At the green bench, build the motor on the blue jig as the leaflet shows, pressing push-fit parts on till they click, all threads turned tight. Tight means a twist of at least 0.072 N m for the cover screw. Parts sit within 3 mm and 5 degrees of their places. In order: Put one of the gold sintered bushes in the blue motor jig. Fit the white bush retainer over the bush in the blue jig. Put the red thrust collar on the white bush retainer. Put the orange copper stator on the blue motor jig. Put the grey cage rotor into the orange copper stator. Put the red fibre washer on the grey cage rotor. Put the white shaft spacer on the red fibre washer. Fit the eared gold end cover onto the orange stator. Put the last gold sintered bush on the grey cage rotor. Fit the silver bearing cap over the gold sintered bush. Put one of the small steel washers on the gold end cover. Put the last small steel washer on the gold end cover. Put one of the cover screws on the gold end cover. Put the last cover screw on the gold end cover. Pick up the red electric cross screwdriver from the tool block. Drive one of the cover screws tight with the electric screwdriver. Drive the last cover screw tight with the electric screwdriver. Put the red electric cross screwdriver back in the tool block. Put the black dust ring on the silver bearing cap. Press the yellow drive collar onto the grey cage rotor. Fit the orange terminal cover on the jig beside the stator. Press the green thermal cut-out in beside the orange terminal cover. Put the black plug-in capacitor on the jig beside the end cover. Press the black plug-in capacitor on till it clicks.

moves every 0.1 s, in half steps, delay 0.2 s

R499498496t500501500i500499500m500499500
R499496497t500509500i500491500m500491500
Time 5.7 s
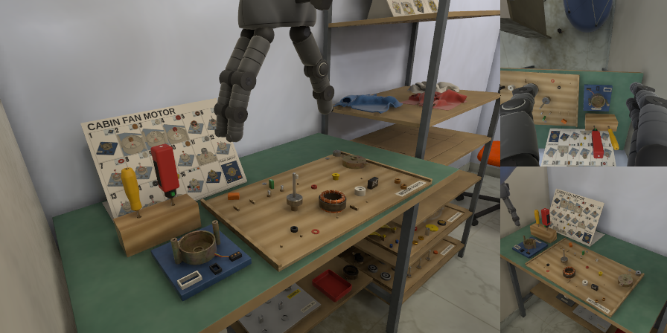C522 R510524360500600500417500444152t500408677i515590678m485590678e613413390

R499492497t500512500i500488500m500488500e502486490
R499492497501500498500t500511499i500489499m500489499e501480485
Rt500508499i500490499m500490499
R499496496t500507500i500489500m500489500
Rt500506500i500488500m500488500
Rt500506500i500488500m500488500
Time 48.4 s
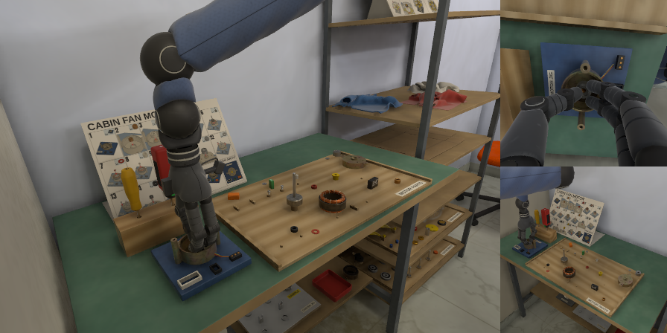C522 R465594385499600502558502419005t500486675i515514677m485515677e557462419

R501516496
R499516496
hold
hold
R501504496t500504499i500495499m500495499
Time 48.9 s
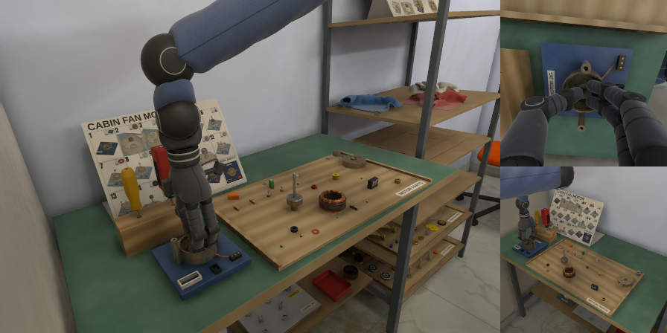C522 R465595385499600502558502419005t500487674i515515677m485515677e557463419

R501494496t500500501i500499499m500498499
R499492496t500495502i500502501m500502501
R499494496t500494502i500504501m500503501
Rt500493502i500504501
hold
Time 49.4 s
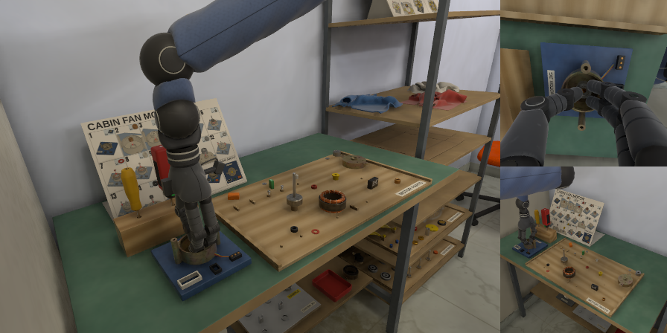C522 R465594385499600502558502419010t500484676i515516678m485516678e558462419

Rt500499500i500501500m500502500
hold
Ri500501500m500502500
R501500496
Rm500502501
hold
Ri500502501m500503501
hold
R501492498
R501480498m500504501
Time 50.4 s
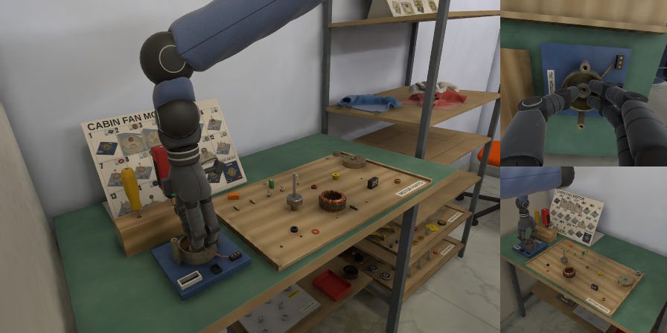C522 R465594385499600501558502419014t500481677i515517678m485517678e558462419

R501466498m500502501
R501454498m500499500e503472503
R506450502i500499500e508464507
R513452511
R522470516
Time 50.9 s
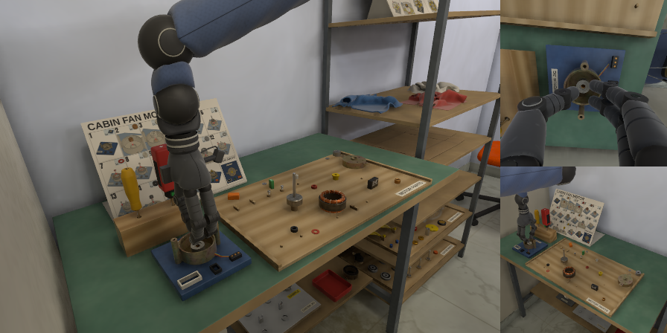C522 R466585385498600502558503419016t500481677i515519678m485519678e559455420

R521486523
R518504515
R508504507
hold
hold
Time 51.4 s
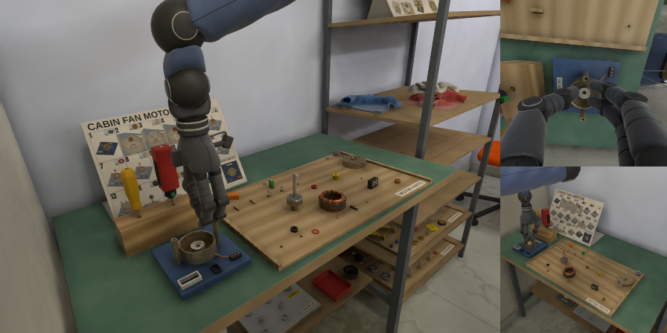C522 R471582390499600502558502419015t500481677i515518678m485519678e565453423

hold
hold
Rt500499500i500501500
Rt500489504i500511503m500510503
Rt500466507i500534506m500533506
Rt500444504i500551504m500556503
